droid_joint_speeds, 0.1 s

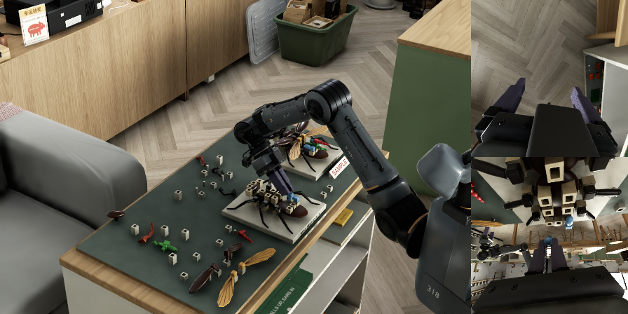R joints 167 41 100 89 23 95 2, 99 -633 965, -20 69 -70, -92 -39 -11, 13. L joints 22 -10 -37 90 13 -114 26, 462 -37 707, 0 0 -100, 0 -100 0, 94. Torso joints 251. Base. Camera 1135 634 2110, -47 -70 -54, -84 55 2

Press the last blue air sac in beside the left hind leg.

[-0.07, 0.08, 0.03, 0.00, 0.01, -0.10, -0.01, 1.00, 0.01, -0.01, 0.00, -0.01, 0.00, 0.01, 0.00, 0.00, 0.001, 0.000, 0.000, 0.00]
